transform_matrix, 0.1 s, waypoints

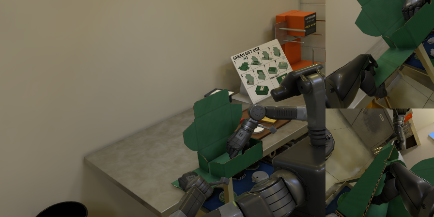R 531 -128 15, 27 3 -96, -10 99 0, 56, tips 11 -2 124, 12 95 125, 6 44 72, -10 41 64, -22 40 59. L 515 143 2, 40 -18 -90, -82 37 -44, 31, tips 16 -15 107, 16 -78 108, 6 -44 74, -10 -40 66, -21 -39 60. Base. Camera -532 926 914, 77 -51 -38, -60 -79 -14
right matrix: -0.957 -0.100 0.273 0.531 -0.096 0.995 0.028 -0.128 -0.275 0.001 -0.961 0.015; gripper: 0.056; thumb: 0.011 -0.002 0.124; index: 0.012 0.095 0.125; middle: 0.006 0.044 0.072; ring: -0.010 0.041 0.064; little: -0.022 0.040 0.059
left matrix: -0.415 -0.819 0.396 0.515 -0.910 0.374 -0.180 0.143 0.000 -0.435 -0.900 0.002; gripper: 0.031; thumb: 0.016 -0.015 0.107; index: 0.016 -0.078 0.108; middle: 0.006 -0.044 0.074; ring: -0.010 -0.040 0.066; little: -0.021 -0.039 0.060
base: 0.000 0.000 0.000

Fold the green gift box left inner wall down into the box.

right matrix: -0.962 -0.094 0.257 0.529 -0.091 0.996 0.023 -0.129 -0.258 -0.001 -0.966 0.005; gripper: 0.057; thumb: 0.015 -0.002 0.125; index: 0.016 0.095 0.126; ring: -0.010 0.041 0.063
left matrix: -0.413 -0.821 0.395 0.516 -0.911 0.372 -0.179 0.138 0.000 -0.433 -0.901 0.035; gripper: 0.033; thumb: 0.016 -0.013 0.109; index: 0.015 -0.080 0.111; middle: 0.006 -0.043 0.074; little: -0.021 -0.039 0.059
